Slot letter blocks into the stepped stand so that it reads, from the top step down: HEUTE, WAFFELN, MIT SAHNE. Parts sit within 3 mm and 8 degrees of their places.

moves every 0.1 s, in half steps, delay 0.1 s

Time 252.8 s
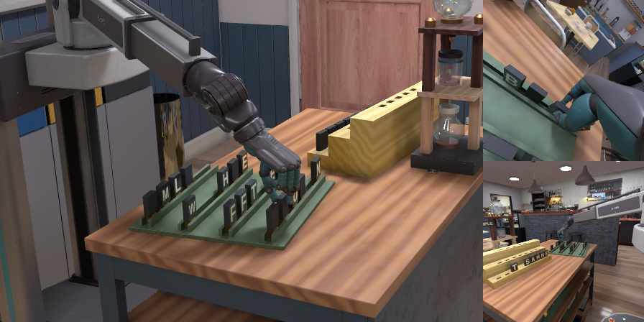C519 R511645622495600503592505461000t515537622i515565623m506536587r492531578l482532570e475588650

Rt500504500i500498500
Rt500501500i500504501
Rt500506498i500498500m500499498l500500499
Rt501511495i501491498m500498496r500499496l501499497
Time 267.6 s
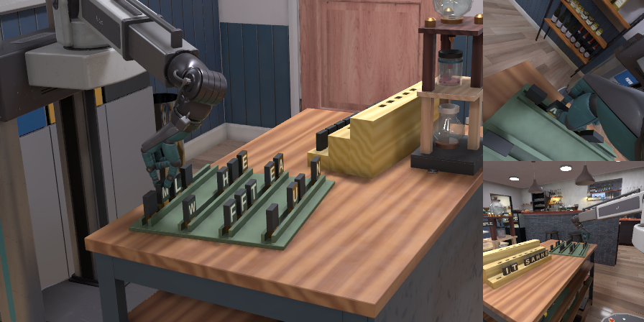C519 R451640647504600498407505537000t515540621i516563622m507533577r492528567l484530558e465584663

R519412518502490501500m500499496r500500497l500501499
R534406531500480500500i502486497m500499496r500500497
R557418552500468500500
R576440570500458500500m500500497
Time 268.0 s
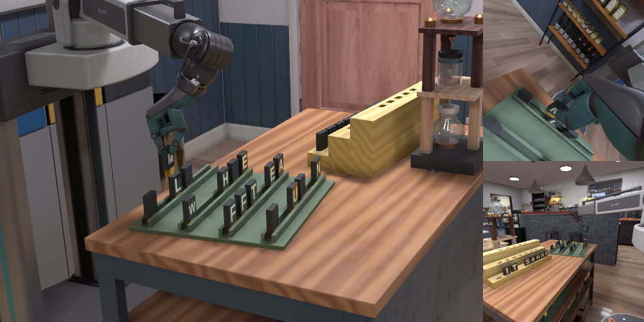C519 R458621653505600499403505523000t515540621i516563622m507532572r492528564l483531557e471568673

R590466585500450503500
R597486592500444503500
R597498592500444500500
R598502593500444500500
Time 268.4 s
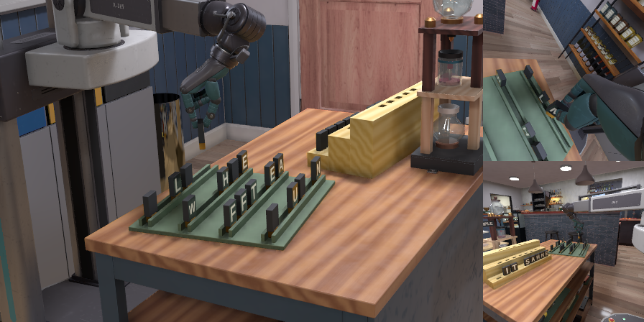C519 R478617672503600500401503484000t515540621i516562622m507532570r492528564l483531556e485564698

R598502593500444500500
R600502591502444501500
R598500593502444501500
R597500592501444498500
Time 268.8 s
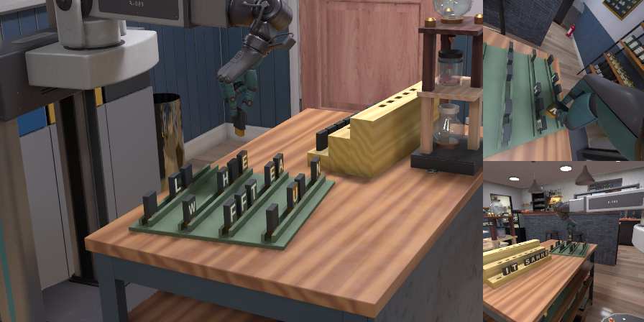C519 R498617693501600501416502446000t515540621i516562622m507532570r492528564l483531556e497565723

R598502593501442498500
R600502591500442500500
R601500593500442500500
R598500590501444498500
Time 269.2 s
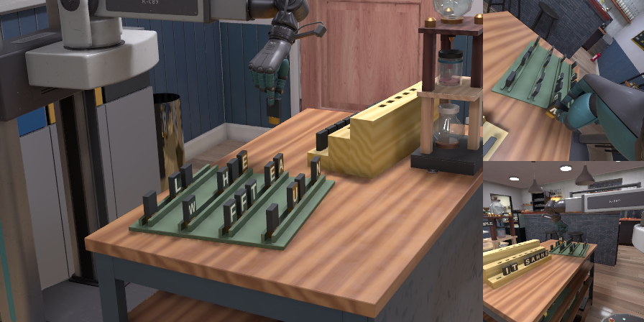C519 R519617713500600501446501416000t515540621i516562622m507532570r492528564l483531556e507565746

R598500590501444498500
R598502593501444498500
R598502590501444498500
R600500591501442498500
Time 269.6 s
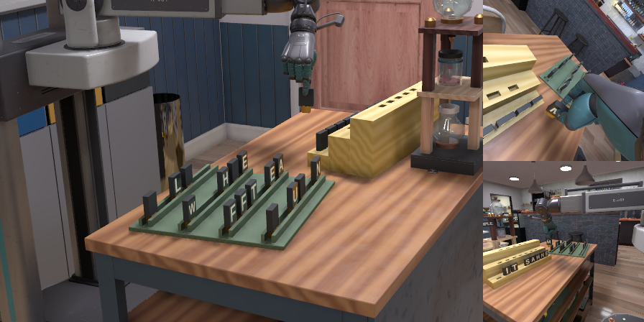C519 R539617733500600501484500401000t515540621i516562622m507532570r492528564l483531556e515565765

R601500593501442498500
R598500590500444497500
R598500590500444497500
R598500590502444497500
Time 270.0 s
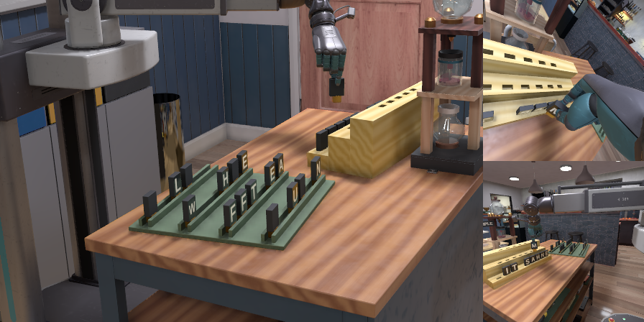C519 R560617753499600499526499403000t515540621i516562622m507532570r492528564l483531556e524565780

R601500590502442497500
R597500588501444498500
R596504586501444498500
R589512579502448497500
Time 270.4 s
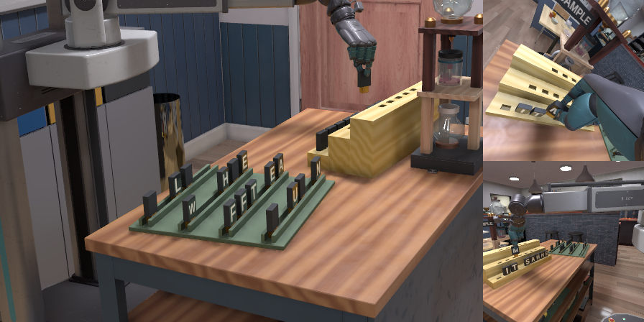C519 R580617773499600499562500422000t515540621i516562622m507532570r492528564l483531556e535566791

R573534566502458497500
R556556549501468498500
R535570527501480498500
R518574510502490497500
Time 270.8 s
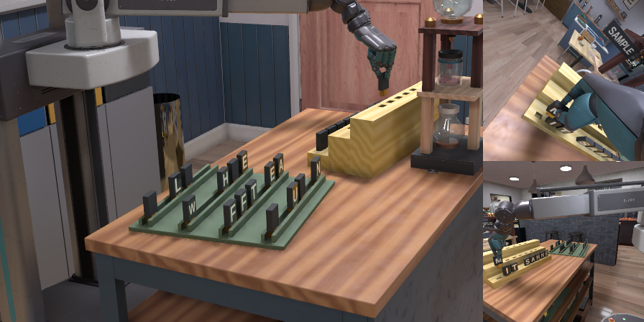C519 R592628785500600499580499440000t515540621i516562622m507532570r492528564l483531556e542575797

R507554500
R502530497
hold
hold
